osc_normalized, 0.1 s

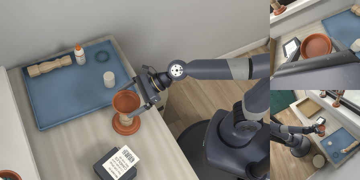R 524 191 174, 65 55 -52, 64 -77 -1, 103. Base. Camera 336 654 1080, 17 -49 -85, -94 -35 2

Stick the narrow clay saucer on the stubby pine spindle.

[0.000, 0.000, 0.000, -0.006, 0.005, 0.000, -0.71, 0.000, 0.000, 0.000]
